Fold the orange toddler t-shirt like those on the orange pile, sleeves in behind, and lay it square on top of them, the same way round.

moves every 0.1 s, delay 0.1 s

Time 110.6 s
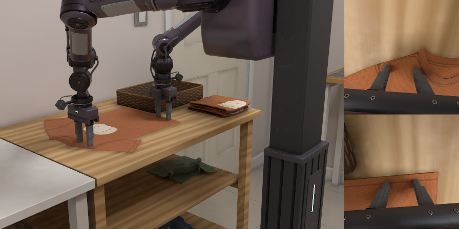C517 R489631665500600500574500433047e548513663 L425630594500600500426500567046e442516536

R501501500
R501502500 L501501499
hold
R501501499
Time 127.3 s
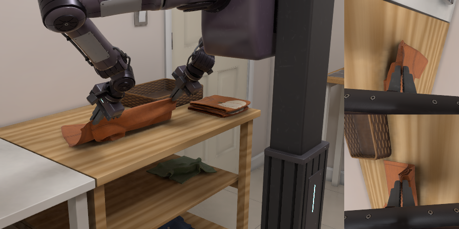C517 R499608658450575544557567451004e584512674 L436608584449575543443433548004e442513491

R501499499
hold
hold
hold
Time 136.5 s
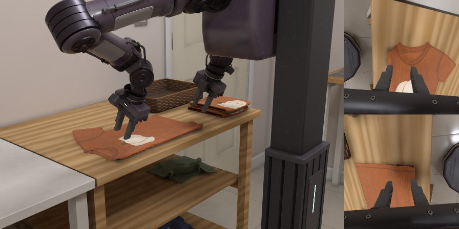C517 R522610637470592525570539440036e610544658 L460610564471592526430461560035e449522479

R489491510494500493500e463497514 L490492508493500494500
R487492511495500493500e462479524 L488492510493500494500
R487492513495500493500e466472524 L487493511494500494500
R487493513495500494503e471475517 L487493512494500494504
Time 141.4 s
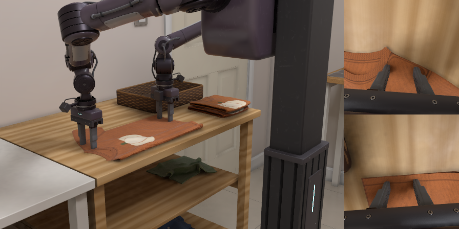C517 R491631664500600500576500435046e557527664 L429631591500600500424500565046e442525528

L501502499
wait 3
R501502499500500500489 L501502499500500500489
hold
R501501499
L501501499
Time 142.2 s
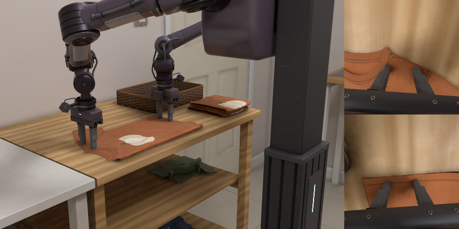C517 R491631664500600500576500435036e556527664 L429631591500600500424500565035e442525528

L501501499500500500497
R501502500
R501502500500500500490 L501502499500500500490
R502502499500500500490
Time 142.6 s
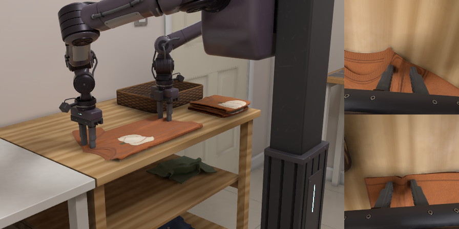C517 R491631664500600500576500435025e556527664 L429631591500600500424500565023e442525528

R502502499500500500497
hold
R501502500500500500489 L501501499500500500490
L501502499500500500490
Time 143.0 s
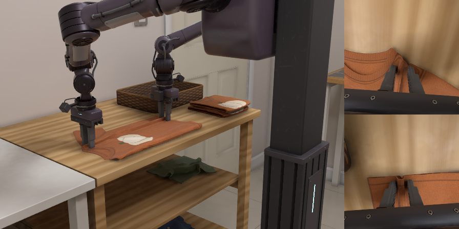C517 R491631664500600500576500435012e556527664 L429631591500600500424500565014e442525528

L500502499500500501497
hold
L500501499500500500500
hold
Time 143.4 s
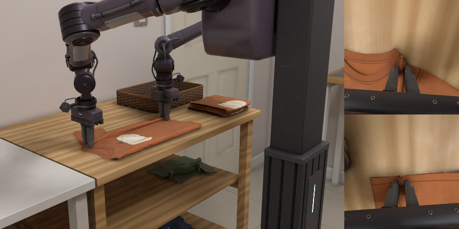C517 R491631664500600500576500435012e556527664 L429631591500600500424500565012e442525528

R502502500500500500494 L500502499500500500494
R502502500500500500494 L501502499500500500494
R502502499500500500494 L501502498
hold
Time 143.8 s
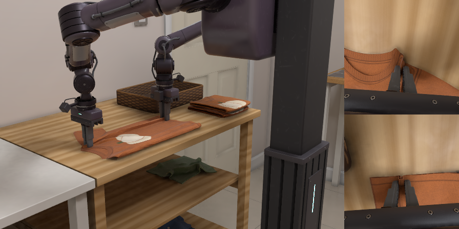C517 R491631664500600500576500435005e557527664 L429631591500600500424500565005e442525528

R501502500
hold
hold
hold
R501501500
hold
R501502500
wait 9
L501503498
hold
R501501500 L501502498
hold
R501502500
hold
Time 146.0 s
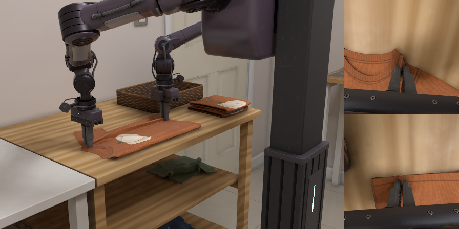C517 R491631664500600500576500435005e556527664 L429631591500600500424500565005e442525527

hold
hold
hold
hold
hold
hold
hold
hold
hold
hold
hold
hold
R501501500
hold
R501502500
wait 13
R502498500 L501499498499500500500
R502494500499500499500 L501496498
R501491499 L501492499499500499500
R501489499499500499500 L501489499499500499500
R502487499499500499500 L501487498499500499500
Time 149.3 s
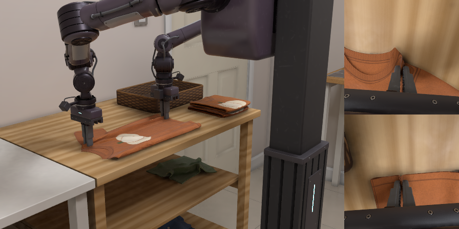C517 R491629663501600499576498435004e557526664 L429629591501600499424502565004e442524527

R503486499499500499500 L502487498499500499500
R502486499499500498500 L502486498499500499500
R502486499499500498500 L502485498498500498500
R502485498499500498500 L501485498498500498500
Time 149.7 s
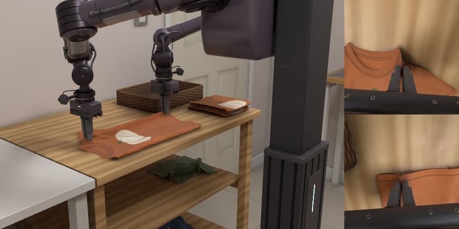C517 R491623663503600497576496435004e557523665 L429623590503600497424504565004e441521527

R503484498498500498500 L502485499498500498500
R503484498498500498500 L502483498498500498500
R503483499498500498500e494489500 L502482498498500498500
R503483498498500498500e493484501 L503483497498500498500e500488504
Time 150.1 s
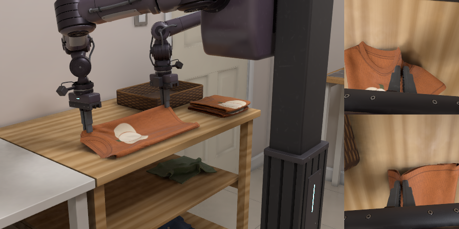C517 R492616663506600495576492435004e556519666 L429616590506600495424508565004e440518527

R504482497498500498500e493482501 L503483497498500498500e499484506
R505482497498500497500e493483500 L503482496498500498500e499483507
R506482496498500497500e493483500 L505481496498500498500e499483507
R506482494498500497500e495482499 L506481494497500497500e500483507
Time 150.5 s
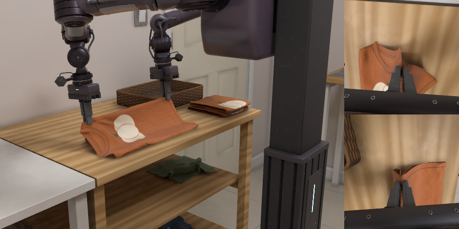C517 R493608662510599491575487435004e555511667 L430609589510599492425513565004e439511528

R507481494498500497500e497483499 L507482493497500497500e501483506
R508482494497500497500e496483499 L508482493498500497500e500484504
R509483493497500497500e497483499 L509483492498500497500e500485503
R509484492498500497500e498485500 L509484492497500498500e500484505
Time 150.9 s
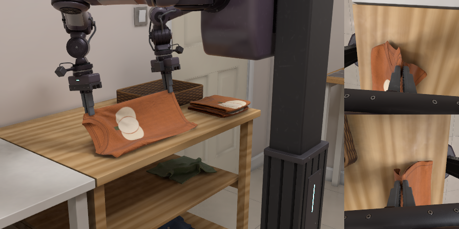C517 R496601660514598488575481436004e555503667 L433601586514598488426518564004e439503528

R510486491498500498500e498484499 L509486492497500498500e501484503
R511487491498500498500e499483499 L511486491498500498500e501484500
R512487490498500498500e500484499 L512487490498500498500e501483498
R513487489498500498500e501485499 L513488489498500498500e502485500
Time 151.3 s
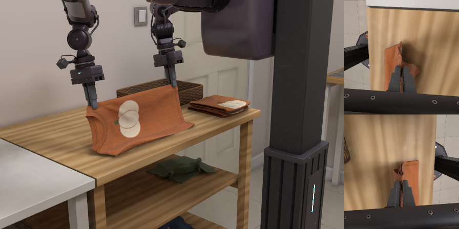C517 R500595656517597485574477437004e557495668 L438595583517597485426523563004e439495527

R513489489498500498500e501486499 L513489488498500498500e502486498
R514491488498500498500e501486498 L513490488498500498500
R514493488499500498500 L513493488498500498500
R513494489499500498500 L513495489499500498500e501494498
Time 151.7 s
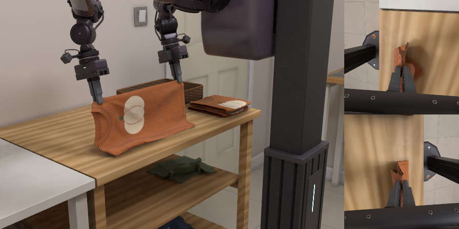C517 R506590651520596482573473437004e559489668 L443591578520596482427527563004e439491524

R512495489498500498500 L513495489499500498500e502489499
R512496489498500498500 L512495489498500498500
R512496490 L512496490
R512497490499500499500 L512496490499500499500
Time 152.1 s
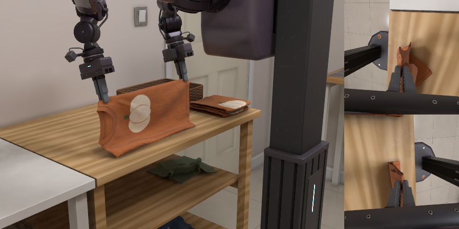C517 R511588647523595480572470438004e562489669 L448589574523595480428530562004e439488521

R512497490499500498500e502495500 L511497490499500499500
R511497491e499492498 L511498490499500499500
R510498491499500499500e501493499 L510498490499500499500
R510499492 L509498492499500499500
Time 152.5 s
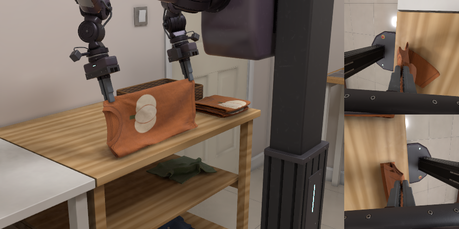C517 R515587643525595479572468438004e564486669 L453588570524595479428532562004e439488518

R509499493499500499500 L508498493499500499500
R507499494 L508499493499500499500
R507499494499500499500 L507499494499500499500
L504499496
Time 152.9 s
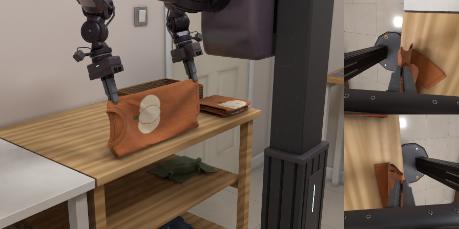C517 R519587640526594478571466439004e566487669 L456588567526594478429534561004e439488516

hold
hold
hold
hold
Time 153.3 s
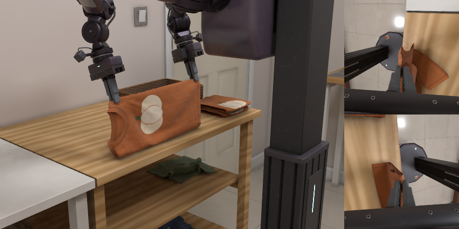C517 R519587640526594477571465439004e566487669 L457587566526594478429534561004e439488516

hold
hold
hold
hold
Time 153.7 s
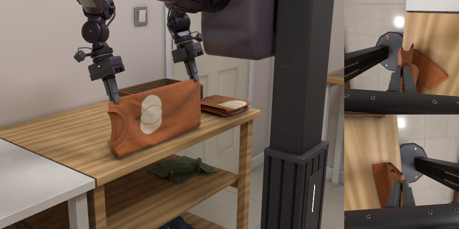C517 R519587640526594477571465439004e566487669 L457587566526594478429534561004e439488516

hold
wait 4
R502501498 L502501499
R503502498499500499500 L503503498499500499500
R503503498498500498500 L503503497498500498500
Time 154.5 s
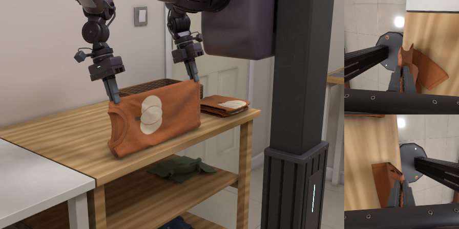C517 R520588639527594477571465439004e566487670 L457588566527594477429535561004e439488516

R503504498498500498500 L502504498498500498500
R503505498498500498500 L502505498498500498500
R502506498498500497500 L503505498498500497500
R502506498498500497500 L502506498497500497500
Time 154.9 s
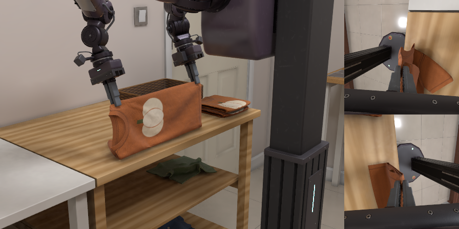C517 R520590639530592474569460440004e563489669 L458590566530592474430540560004e439490518

R501506499497500497500 L501507499497500497500
R500508501497500497500 L500508501498500497500
R498509503498500498500 L498508502498500498500
R496509504498500497500 L496508504497500497500
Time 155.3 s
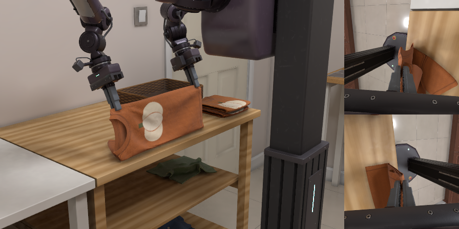C517 R520594639534589470567455442004e559492668 L457594566534589471432545558004e439492523

R494509506497500497500 L494509505497500497500
R492509507497500497500 L493510506497500497500
R492510507498500497500 L493510506497500497500
R493510507498500498500 L493510506498500498500
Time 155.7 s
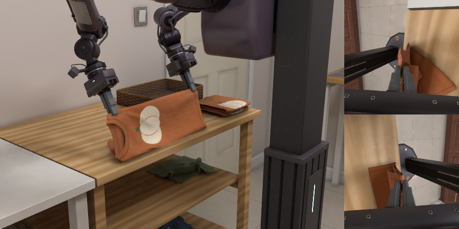C517 R516598642539586467565449444004e552495665 L454599569539586466435552556004e440496532

R494510506498500498500 L494510506499500499500
R494510506 L494510505499500499500
R494510506 L494510505
R494510506500500500500 L495510505
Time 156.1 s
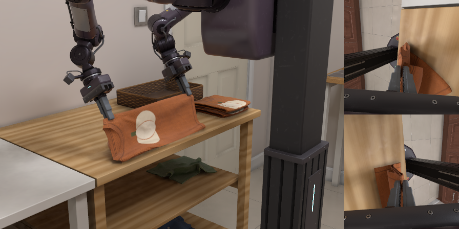C517 R513603645540584465564446445004e546499662 L450604572541584465436554555004e442500538

R495510505499500499500 L495510505500500500500
R495510505 L495509505499500499500
R495509505 L496509504
R496508504 L496508504
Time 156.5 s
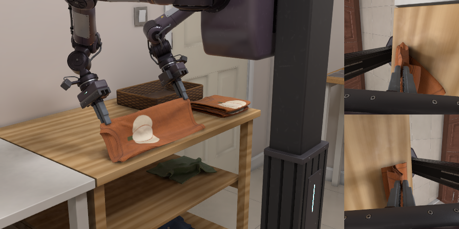C517 R510608648541584464563445445004e541503659 L448608574542584464437555554004e444504544

R496507504500500500500 L496507503
R497507503 L497506503500500500500
R497506503500500499500 L498506502
R498505502 L498505501499500500500
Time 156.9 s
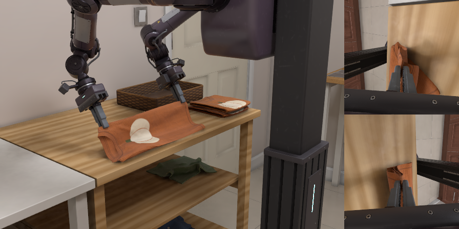C517 R507611650542583464563444446004e536507655 L446611576542583464437555554004e446507548

R499504501 L498504501
hold
hold
R502499499
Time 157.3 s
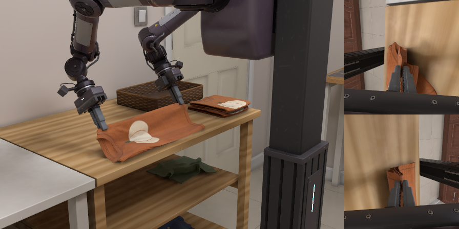C517 R506612650542583464563444446004e535508654 L445613577542583464437556554004e447508550

hold
hold
hold
hold
R501502500 L500502500
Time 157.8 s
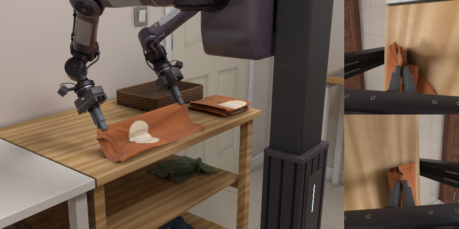C517 R506612651542583464563444446004e535508654 L445613577542583464437556554004e447508550

R500505501 L499505501
R499507502500500501500 L498507502
R497509503501500501500 L497508502501500500500
R496510504501500501500 L497509503
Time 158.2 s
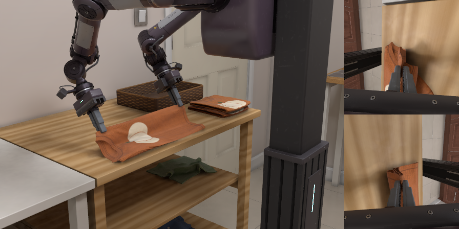C517 R505616652542584464563445445004e533511652 L443616578542583464437555554004e449511553

R496510504501500502500 L496510503500500501500
R496509505502500502500 L495509504501500502500
R496509505503500502500 L496508505502500502500
R495508505503500503500 L495508505502500502500
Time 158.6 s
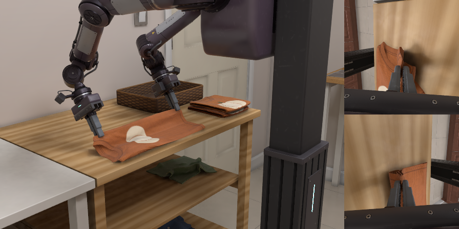C517 R502620655539585466565448444004e531515649 L440620581541585465436553555004e452516556

R494507505503500504500 L495508504502500502500
R495507505503500504500 L496506504502500503500
R496506504503500503500 L497505503502500502500
R497503504503500502500 L497504502501500502500
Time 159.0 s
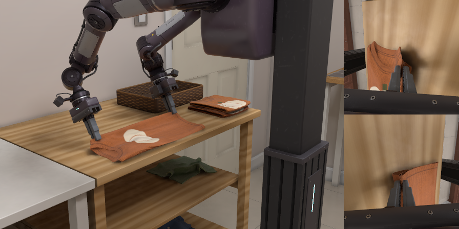C517 R499624657535589470567454442004e531517648 L438624583538587468434550556004e454519558

R498502502502500502500 L498502501501500502500
R500501501 L500500500
hold
hold
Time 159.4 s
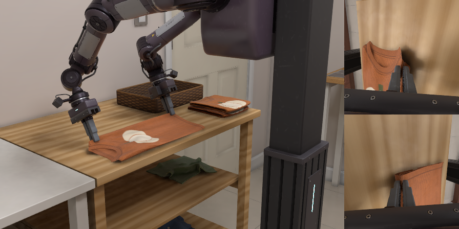C517 R497625658533590471568456441004e531518648 L436625584537588468433548557004e455520559

hold
hold
hold
R504498498 L503498496
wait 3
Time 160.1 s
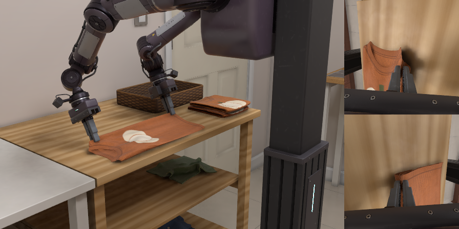C517 R498625658533590471568456441004e532517649 L437625584537587468434548557004e454519558

R501500500500500501500 L501500499
R500501501501500501500 L499501500501500501500
R499502502502500501500 L499501501502500502500
R497502503502500502500 L498502502502500502500
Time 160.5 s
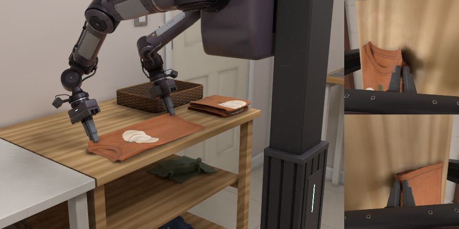C517 R497625659532590472568457441004e531518648 L436625584536588469433547557004e454520558

R496502503502500502500 L497503502502500502500
R497503504502500502500 L497503502502500502500
R497503504502500503500 L497503502502500502500
R497503503502500503500e497512494 L497502502501500502500
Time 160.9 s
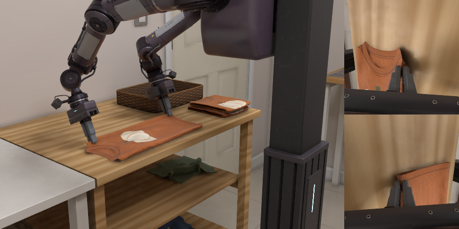C517 R494627661530592475570461440004e531519648 L434627586533590472432544559004e455521558

R498502502e496512491 L498501502501500502500e504502504
R500501501501500501500e495507492 L499501501501500502500e502501502
R501499501e497503495
L502499498
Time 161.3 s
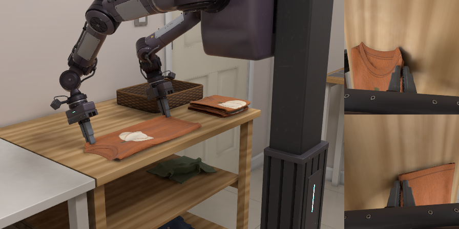C517 R493628662527593476571464439004e531521647 L432628588531591473431541559004e455521559

hold
hold
R502499499500500500516 L502499498501500500515
L501499499
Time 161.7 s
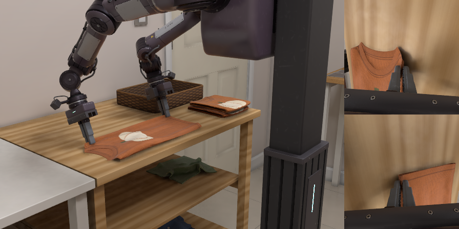C517 R493628663527593476571464439004e531521646 L432628588531591474431541560004e455521559

hold
hold
hold
hold
